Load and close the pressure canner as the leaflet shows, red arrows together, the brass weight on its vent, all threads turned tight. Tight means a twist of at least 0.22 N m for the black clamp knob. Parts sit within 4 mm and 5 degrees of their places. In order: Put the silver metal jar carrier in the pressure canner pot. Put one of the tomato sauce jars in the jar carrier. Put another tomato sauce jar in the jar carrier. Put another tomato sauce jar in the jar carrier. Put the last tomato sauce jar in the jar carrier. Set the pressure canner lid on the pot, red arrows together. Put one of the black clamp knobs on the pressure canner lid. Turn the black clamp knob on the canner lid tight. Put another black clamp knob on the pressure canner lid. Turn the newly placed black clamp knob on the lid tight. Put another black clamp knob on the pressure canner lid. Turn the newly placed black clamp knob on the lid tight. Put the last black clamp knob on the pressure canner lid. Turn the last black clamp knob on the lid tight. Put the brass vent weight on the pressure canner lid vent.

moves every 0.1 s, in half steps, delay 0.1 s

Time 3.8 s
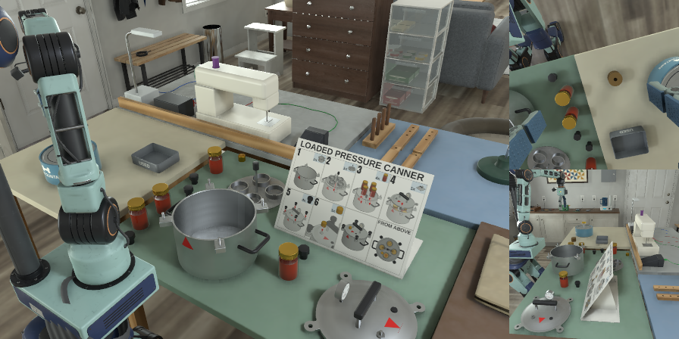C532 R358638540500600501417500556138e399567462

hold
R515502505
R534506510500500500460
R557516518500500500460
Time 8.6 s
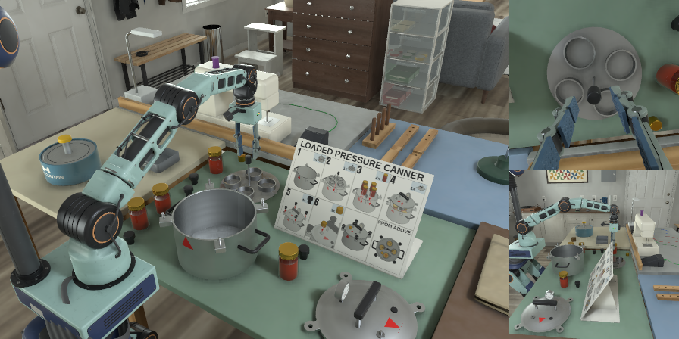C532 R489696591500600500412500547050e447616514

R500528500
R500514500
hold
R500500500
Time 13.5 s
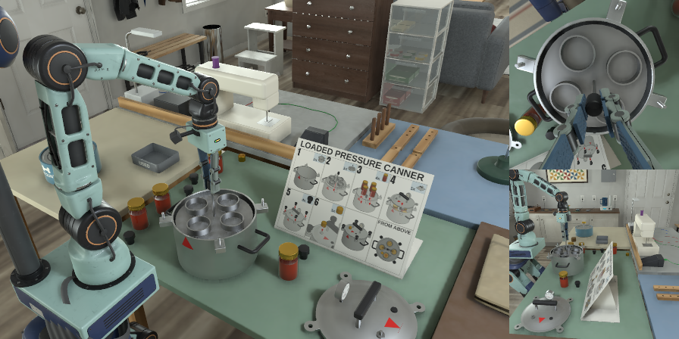C532 R466674503500600500434500575021e408565449

R499572498
R500570500
R500564500
R500550500499500498500
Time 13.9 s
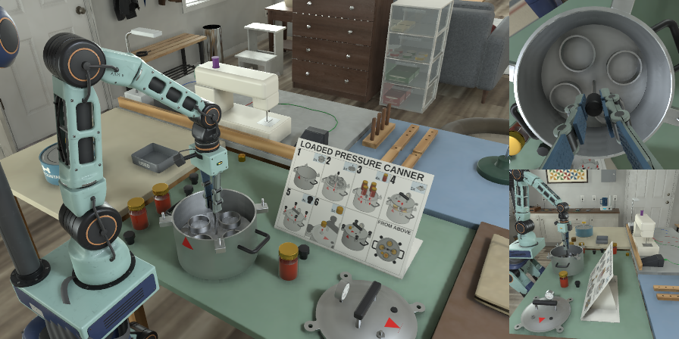C532 R466690503500600500434500575021e414566456

R500536500
R499516498
hold
R500496500
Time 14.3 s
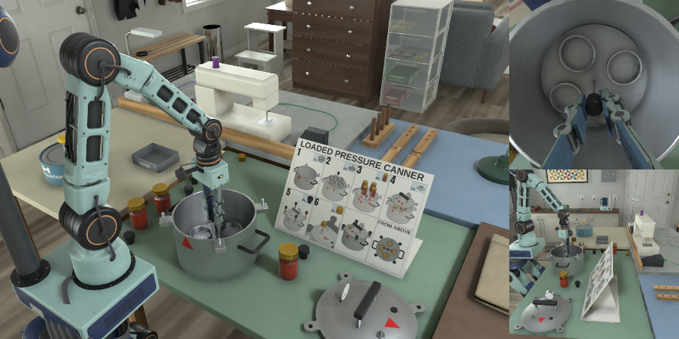C532 R466699503501600499434501575021e419568460

hold
R500498500
R500506500
R498514501
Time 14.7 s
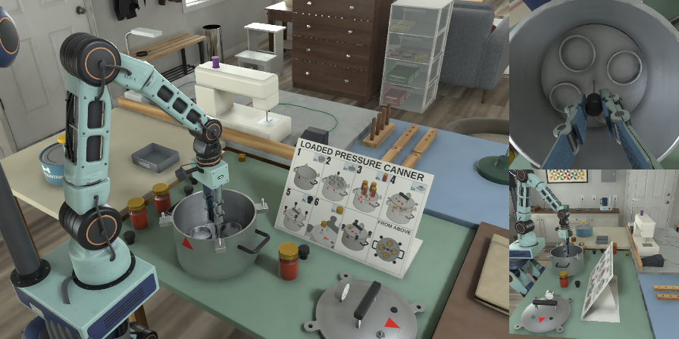C532 R466699503501600500434501575021e419568460

R498516501
R499512498
R500506500
R500500500
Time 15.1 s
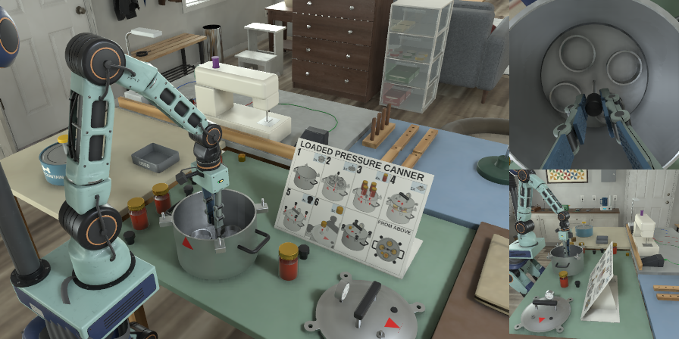C532 R466703503501600500433501575021e421568463

hold
hold
R500500500500500500521
hold
hold
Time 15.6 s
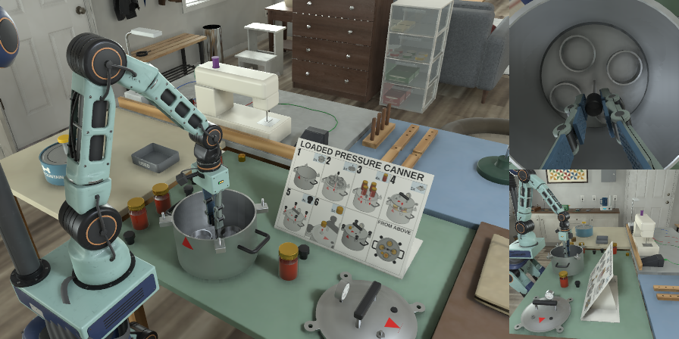C532 R466703503501600500433501575025e421568463

hold
hold
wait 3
R500482500
R498462501
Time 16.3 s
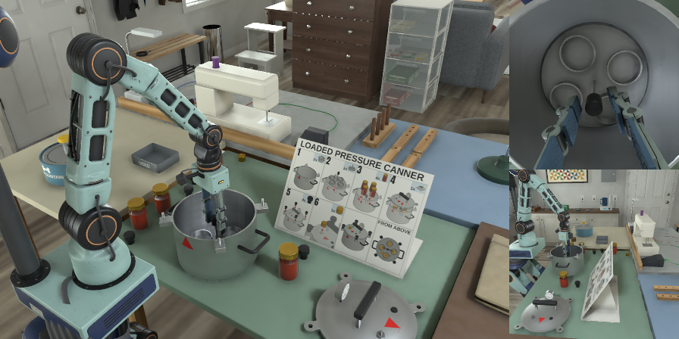C532 R466703503501600500433501575042e421569463

R492446502
R483440507500498500540
R459442521499498503540
R431452533496498505540
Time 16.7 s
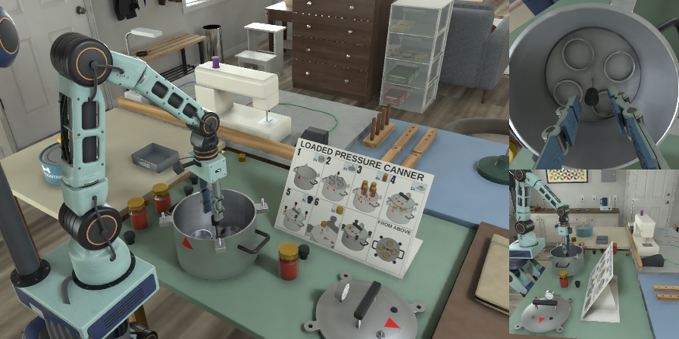C532 R464692504501600500433501574044e415566457

R416466542494496506500
R409478546494496506500
R406490545495496507500
R408498544495496507500
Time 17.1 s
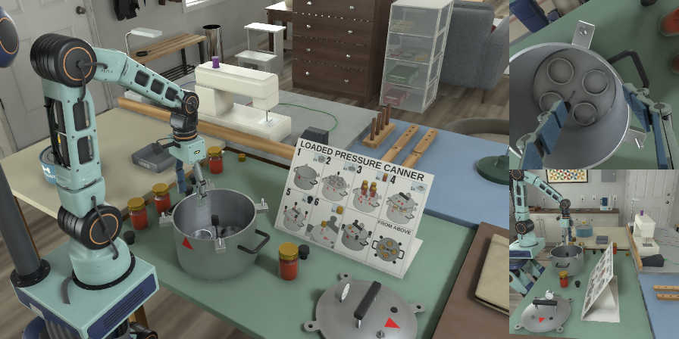C532 R447684513498600496431501573084e409566454

R406506545495496507500
R409512546495496507500
R409520546497496506500
R411526545497496506500
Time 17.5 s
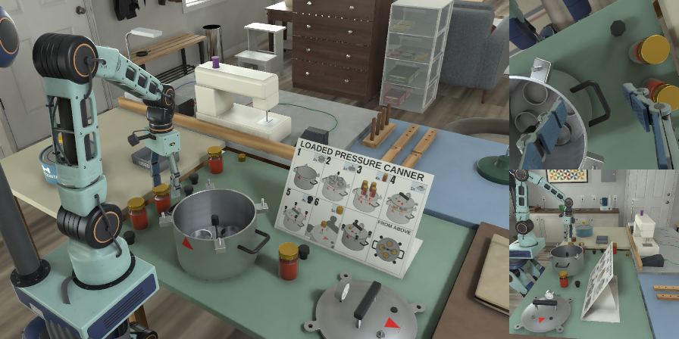C532 R427685523494600492429501571084e409566459

R414530543497498506500
R421532539496498505500
R431532533496498505500
R446532527
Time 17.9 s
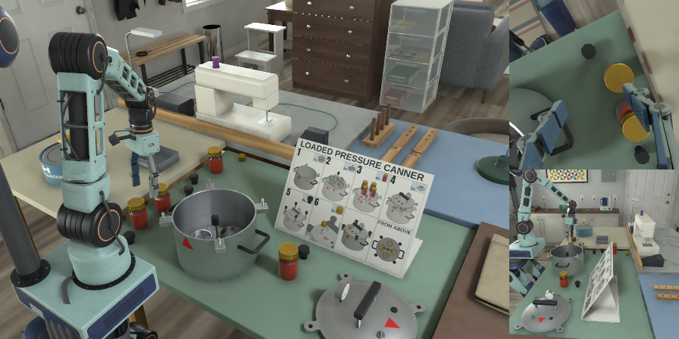C532 R408691532491599489428501569084e411569470

R466528517
R480522509501498502500e509508520
R491512505
hold
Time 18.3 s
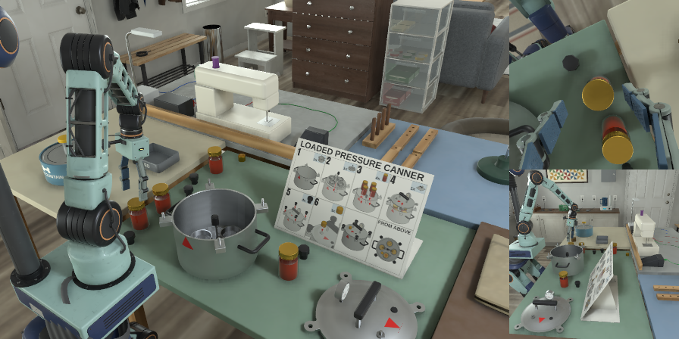C532 R399697536489599487427501568084e412572478

hold
hold
hold
hold
R500512500
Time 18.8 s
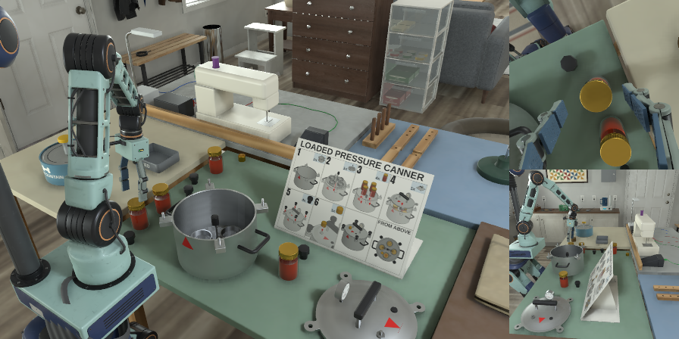C532 R399698537489599488427500568084e412572478

R500528500
R499546503
R498556501
R500556500
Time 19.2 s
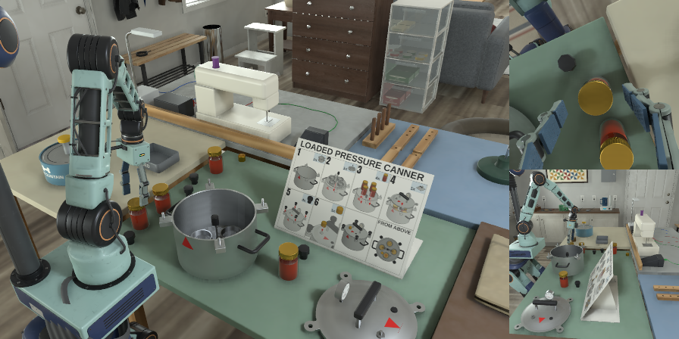C532 R399703537489599488427500568084e413574482

R502546499
R500534500
R500522500
R500510500
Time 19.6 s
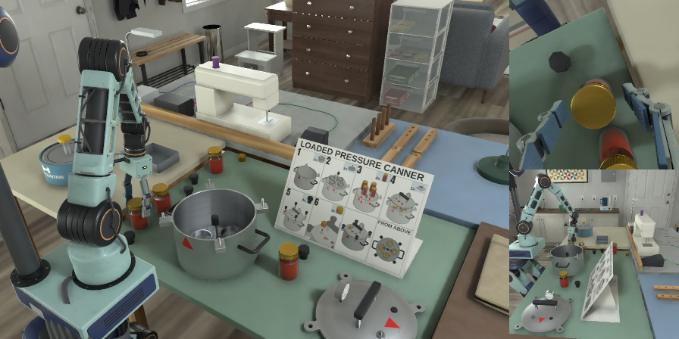C532 R399713537489599487427500568084e415577490

hold
R500500500
R500500500500500500461
hold
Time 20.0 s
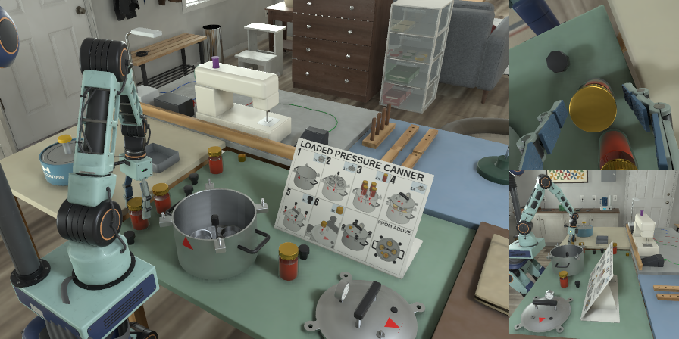C532 R399715537489599488427500568084e415578490

hold
hold
hold
hold
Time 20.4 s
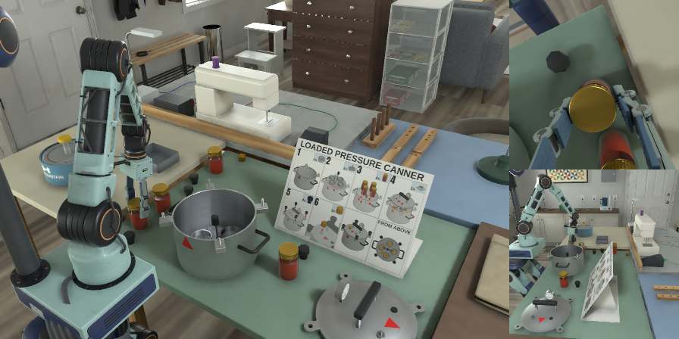C532 R399715537489599488427500568057e415578490

hold
hold
R502480499
R505456497
R517428490
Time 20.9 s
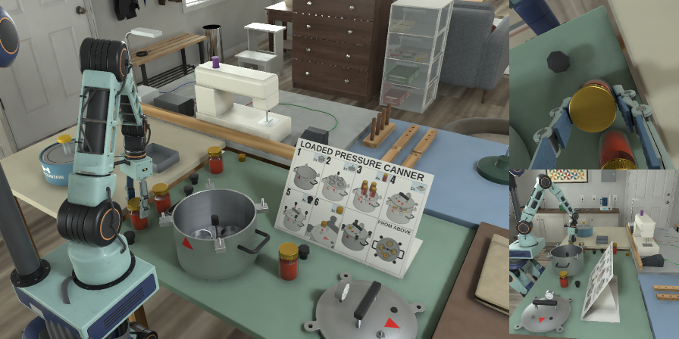C532 R399714537489599487427500568057e415577489

R532410479
R546404471501500502500
R554408466
R559414463
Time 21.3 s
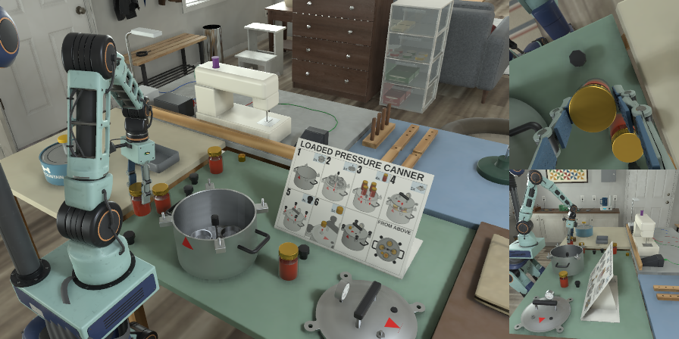C532 R406696533489599489427499568057e413570474

R565416460
R570420457497498499500
R573428455497494499500
R580440451500492500500
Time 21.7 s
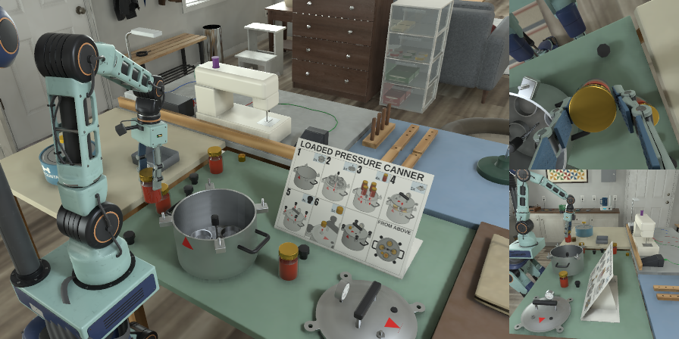C532 R419678524489599488426500568057e408566458

R584454442500490500500
R585476435499490498500
R585496427499490498500
R579516421499490498500
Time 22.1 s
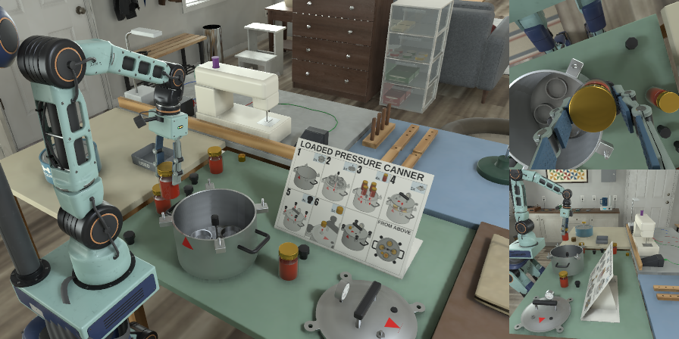C532 R437668511489599488422499563057e405565449

R575532422499492498500
R563544429499494498500
R552554438497494499500
R530572464
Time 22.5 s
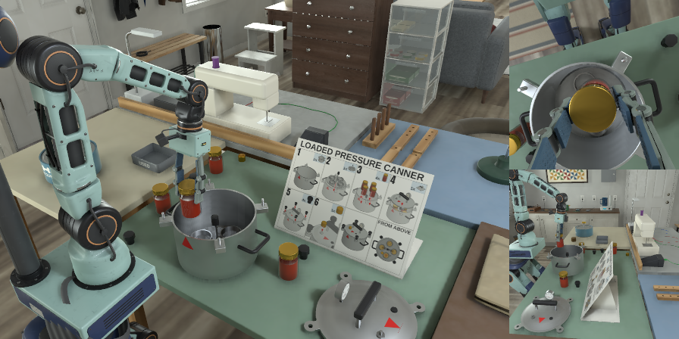C532 R453675495490599487418499558057e405565448

R510588489
R500588500
R500576500
R500556500
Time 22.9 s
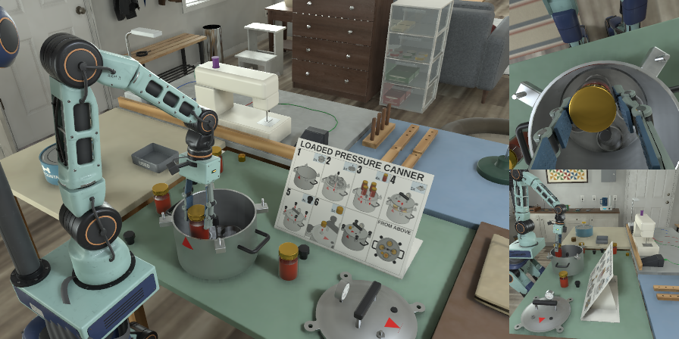C532 R457692490490598486417500556057e413566455

R500538500
R498518501
hold
hold
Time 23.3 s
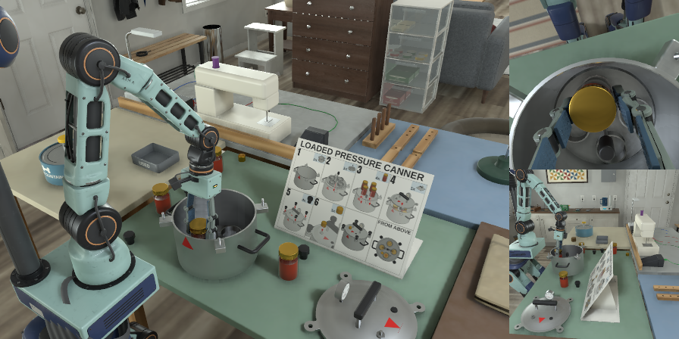C532 R456701490490599486417500556057e419568460

hold
R502512499
R503528501
R501538502
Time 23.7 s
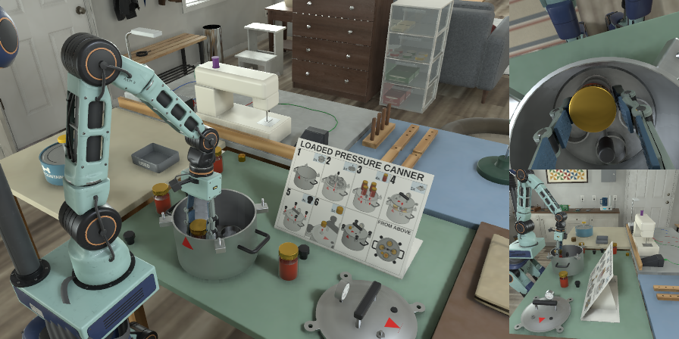C532 R457704490490599486417500556057e420568461

R500540500
R499534498
R500524500
R500512500
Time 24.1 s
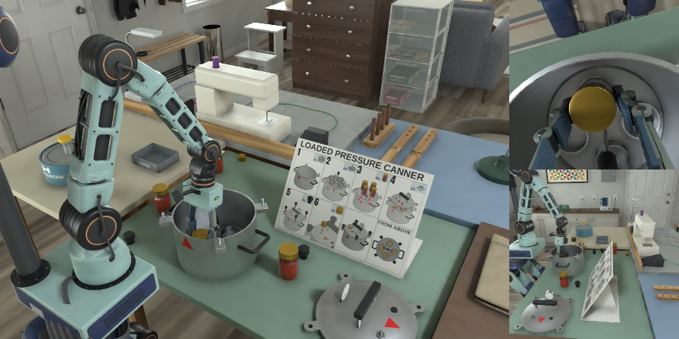C532 R457712490490599486417500556057e425570466

hold
hold
R500498500
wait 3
R500500500500500500515
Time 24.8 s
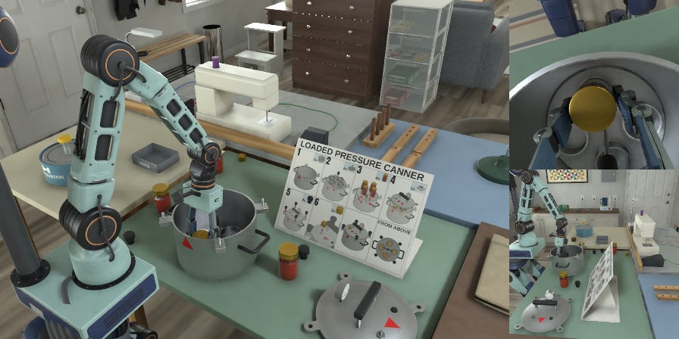C532 R457713490491599486417500556057e426571467

hold
hold
hold
hold
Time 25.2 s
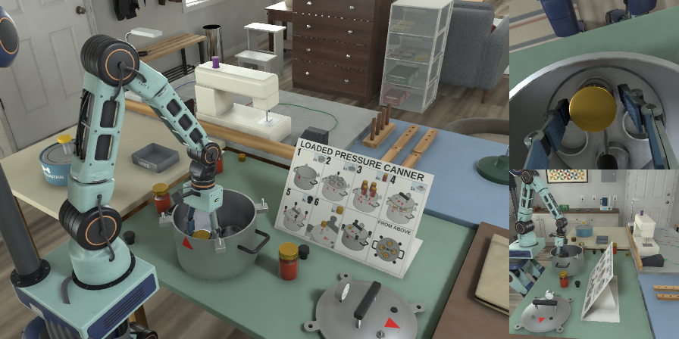C532 R457713490491599486417500556072e426571467

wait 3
R500480500
R500458500
R500432500502502499500
R505414501502508499512
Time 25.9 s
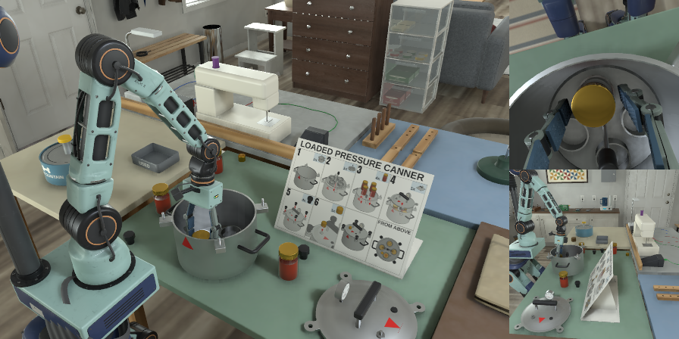C532 R457708490491599486417500556072e423569464

R526408505503520498500
R552416509503530498500
R574436503503534498500
R586456492504536495500
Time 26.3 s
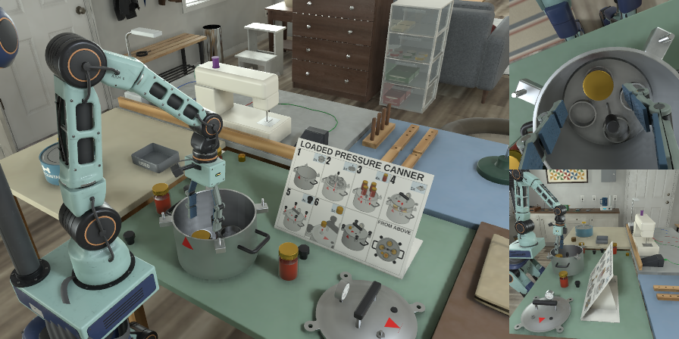C532 R462690491491599490426500567084e414566455

R588476481504538495500
R588488476504538495500
R589496474503536494500
R587504470503536494500
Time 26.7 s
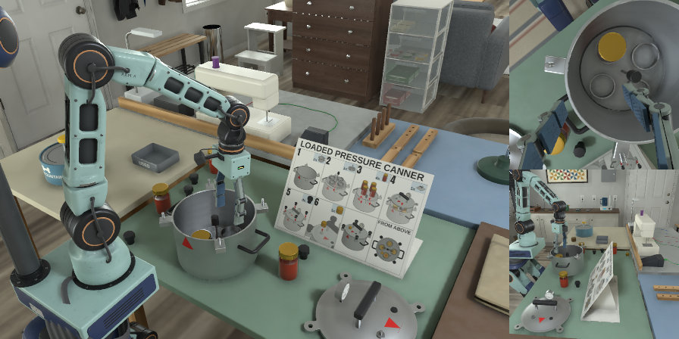C532 R481683488492600496447499585084e420567456

R585512471502536492500
R588518472500536493500
R589528474500536493500
R587536475500534493500
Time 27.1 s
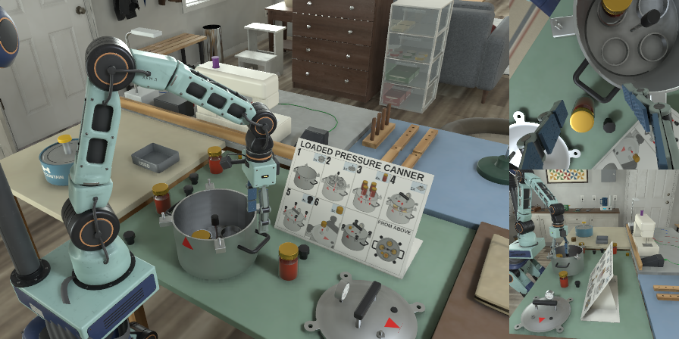C532 R500685481495600499472499596084e430570460

R572542481500528493500
R555542487500522493500
R534538494501514495500
R516530500501508497500
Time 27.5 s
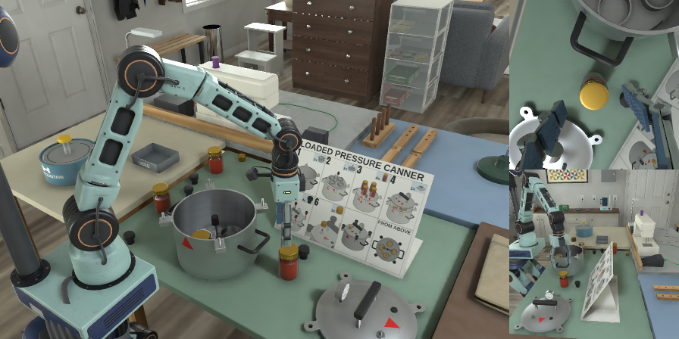C532 R515694477499600500493500600084e443576464

R505518501
hold
hold
hold
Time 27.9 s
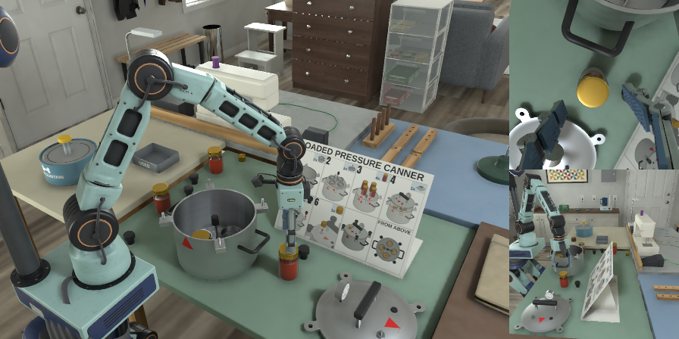C532 R518698477500600501497499600084e446578465

hold
R499512498
R501528497
R501546497
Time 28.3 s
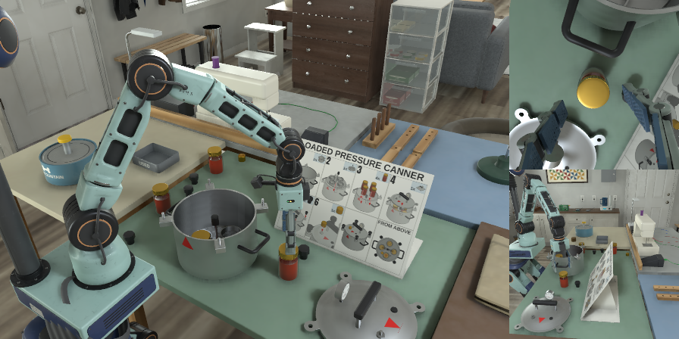C532 R518699476500600501497499600084e446578465

R501556497
R499556498499500498500
R500548500
R500534500
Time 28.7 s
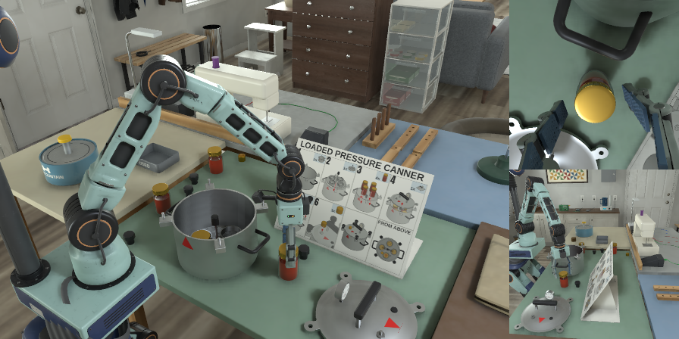C532 R518711476501600500497500600084e451582467

R500522500
R500512500
hold
hold
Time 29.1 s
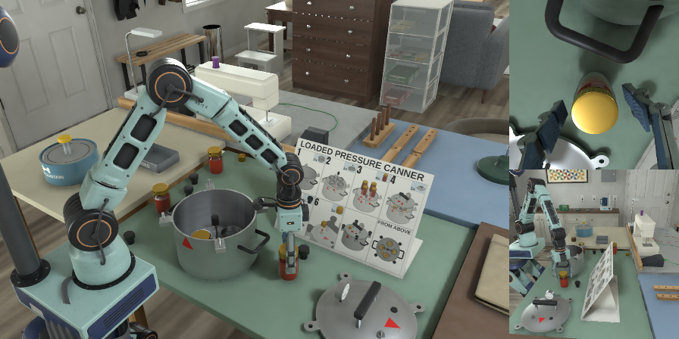C532 R518715476501600500497500600084e454584468

R500498500500500500461
R500500500
hold
hold
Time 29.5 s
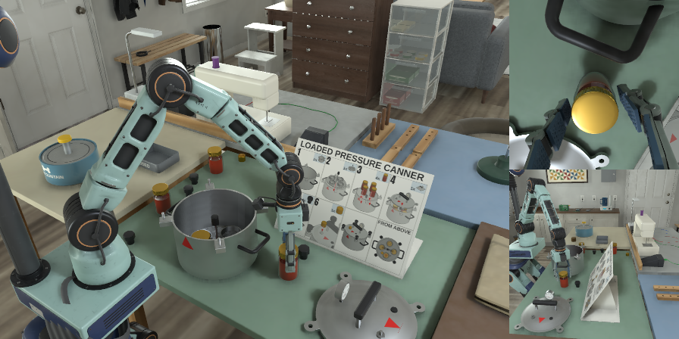C532 R518715476501600500497500600070e454584468

hold
hold
hold
hold
R500480500
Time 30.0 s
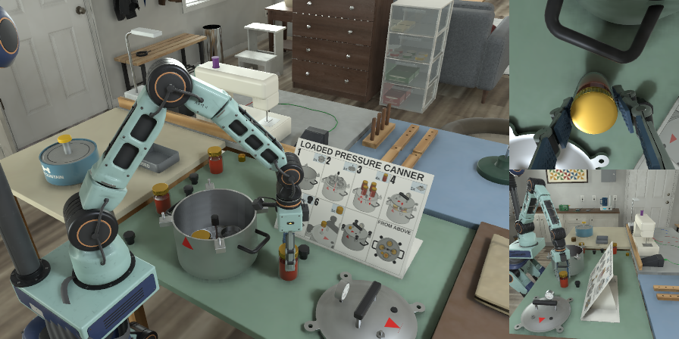C532 R518715476501600500497500600057e454584468

R500458500
R500428500
R497406499500502500500
R494394501500512500500
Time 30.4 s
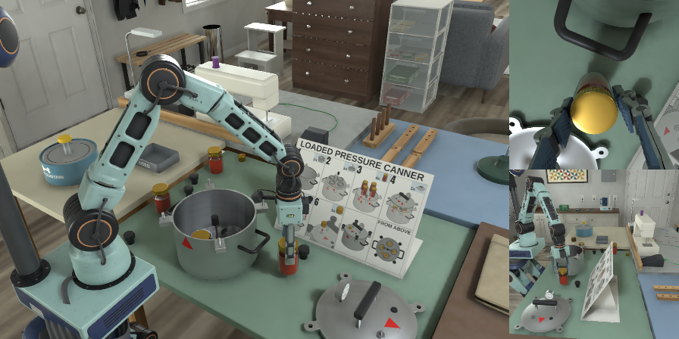C532 R518707476501600500497500600057e450581467

R489394502500520500500
R476396507501526502500
R458406515501530502500
R439422526500532500500
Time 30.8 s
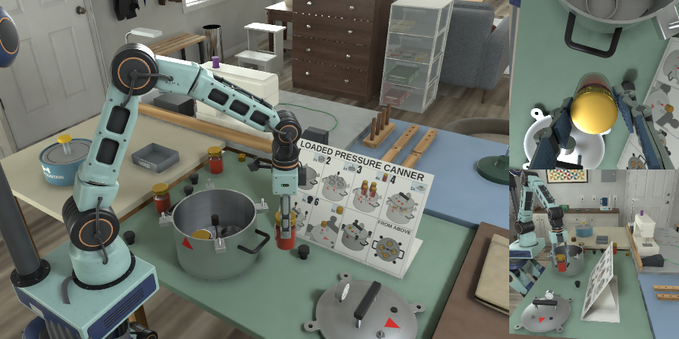C532 R515684477501600500510500599057e437573463

R422440536500534500500
R411458542501534502500
R406474545501532502500
R409492546501530502500
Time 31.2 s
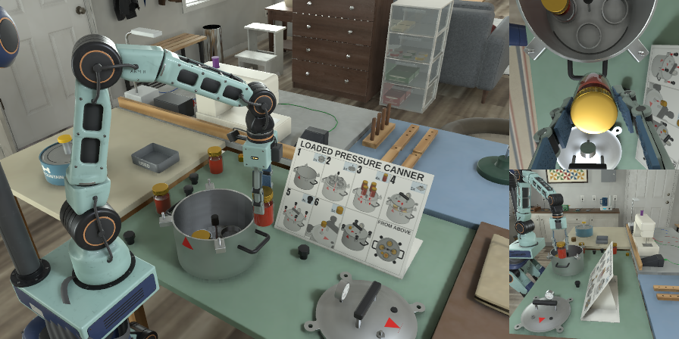C532 R499671484501600500535499594057e421567457

R414510543499528503500
R437540530499522503500
R463566517501516502500
R484588509501510502500
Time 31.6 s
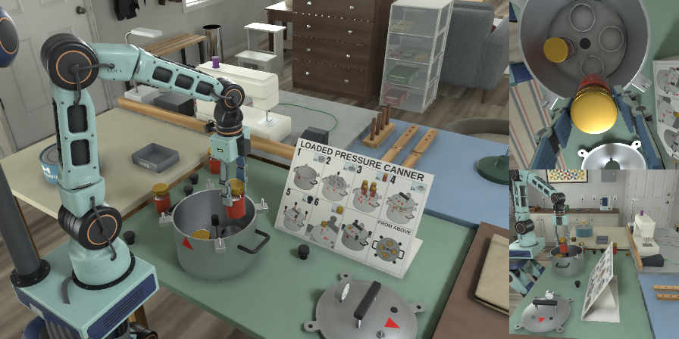C532 R481673493501600500553500585057e412566452

R495596503
R500586500
R502568499
R500552500
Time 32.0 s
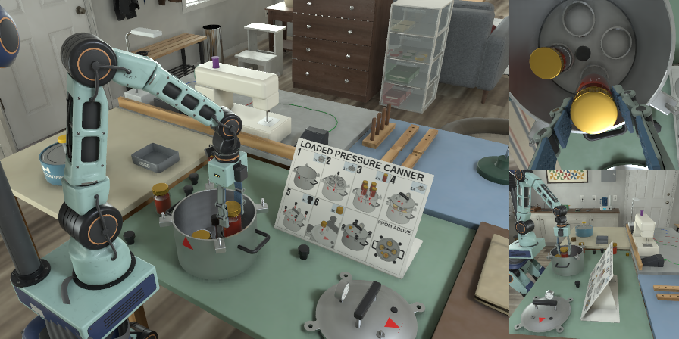C532 R479691494500600500556500583057e420568460

R500536500
R500514500
R499502498
hold
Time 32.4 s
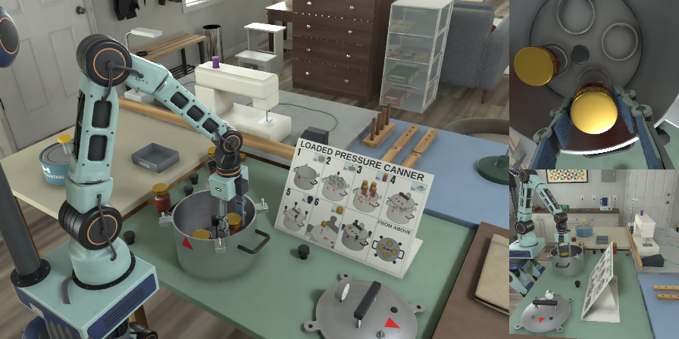C532 R479702494500600500556500583057e424569464

hold
R500512500
R502526499499500498500
R502536499
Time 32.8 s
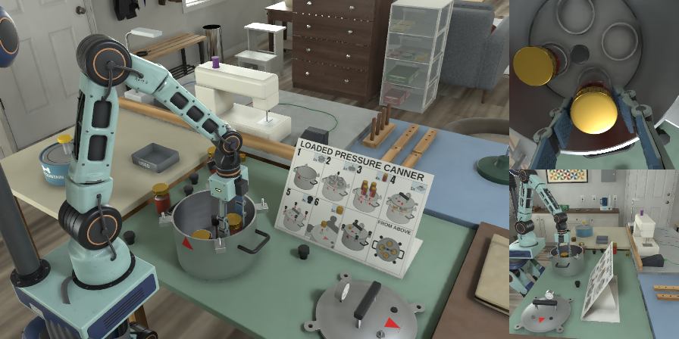C532 R479703494501600500556499583057e425570465

R500538500
R500534500
R500524500
R499510498
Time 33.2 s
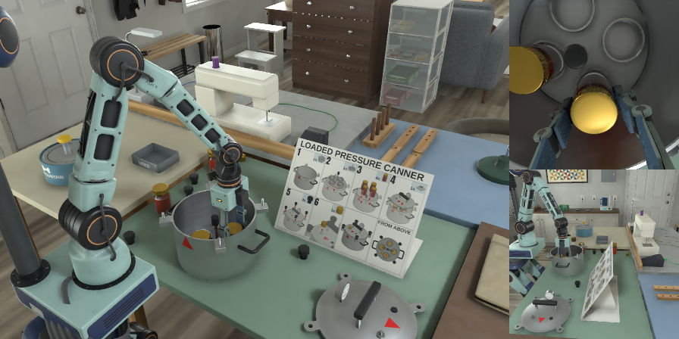C532 R479710494501600500556500583057e429572469

hold
R500498500
hold
hold
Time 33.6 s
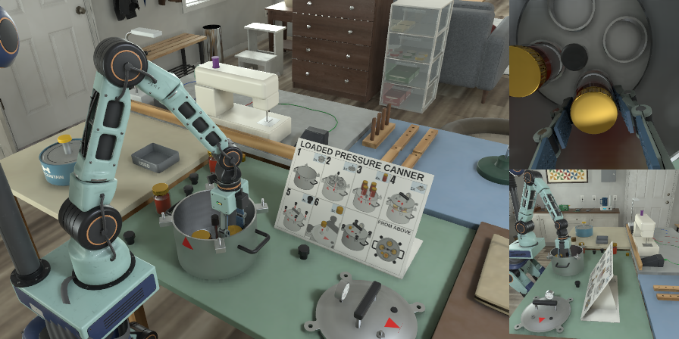C532 R479712494501600500556499583057e430573470

hold
R499500498500500500515
hold
hold
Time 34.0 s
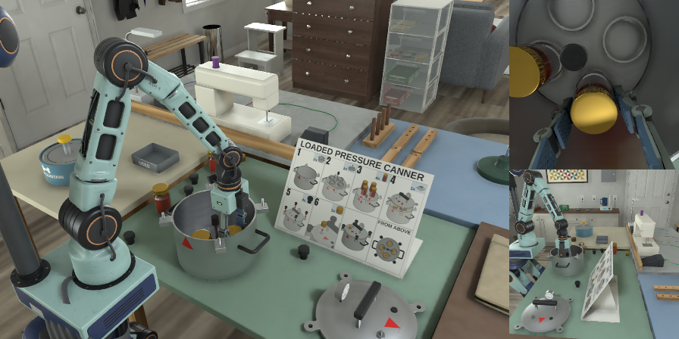C532 R479713494501600500556499583059e430573470

R500500500
hold
hold
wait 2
R500480500
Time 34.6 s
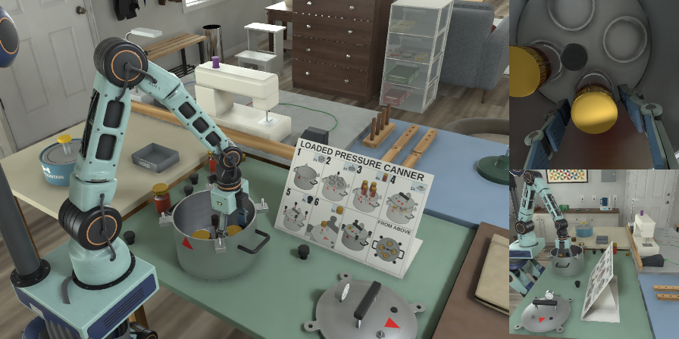C532 R479712494501600500556499583072e430573470

R500458500
R497440502
R488432507500500500512
R462434527
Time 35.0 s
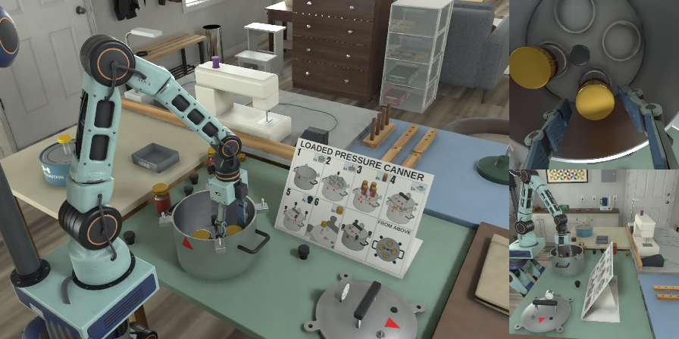C532 R479703494501600500556499583072e425570466

R436444544500498500500
R420452558501496502500
R416458563499496503500
R415466565499496503500
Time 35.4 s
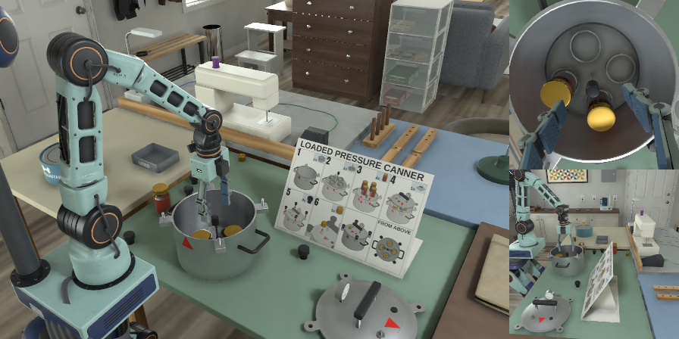C532 R465691504501600501555499584084e414566457

R416472570500496500500
R417480572501496502500
R420488572501496502500
R420498577501496502500
